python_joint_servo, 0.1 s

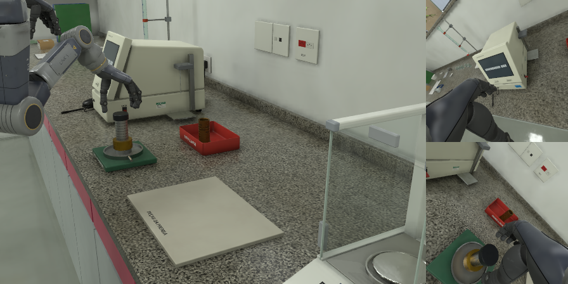R joints -39 3 27 110 -24 -83 34, 444 -193 175, -2 -1 -100, 90 -44 -1, 77, tips 15 1 125, 21 93 125, 4 93 125, -13 94 122, -27 90 109. L joints -54 59 57 112 -44 -98 -30, 492 142 370, 0 0 -100, -100 0 0, 96, tips 15 12 123, 21 -106 124, 4 -106 125, -13 -107 122, -28 -104 102. Torso joints 828. Base. Camera -598 -1092 550, 82 45 -35, 48 -88 -1
right.servo_j([-0.680, 0.053, 0.478, 1.927, -0.410, -1.455, 0.585])
right.gripper.move(0.077)
right.move_thumb(0.015, 0.001, 0.125)
right.move_index(0.021, 0.093, 0.125)
right.move_middle(0.004, 0.093, 0.125)
right.move_ring(-0.013, 0.094, 0.122)
right.move_little(-0.027, 0.090, 0.109)
left.servo_j([-0.949, 1.025, 0.994, 1.955, -0.767, -1.712, -0.531])
left.gripper.move(0.096)
left.move_thumb(0.015, 0.012, 0.123)
left.move_index(0.021, -0.106, 0.124)
left.move_middle(0.004, -0.106, 0.125)
left.move_ring(-0.013, -0.107, 0.122)
left.move_little(-0.028, -0.104, 0.102)
torso.move(0.828)
base.move(0.000, 0.000, 0.000)

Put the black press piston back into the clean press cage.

right.servo_j([-0.677, 0.077, 0.469, 2.043, -0.419, -1.583, 0.530])
right.gripper.move(0.080)
right.move_thumb(0.015, -0.001, 0.125)
right.move_index(0.021, 0.094, 0.125)
right.move_middle(0.004, 0.095, 0.125)
right.move_ring(-0.013, 0.095, 0.121)
right.move_little(-0.027, 0.096, 0.107)
left.servo_j([-0.950, 1.025, 0.994, 1.956, -0.768, -1.713, -0.531])
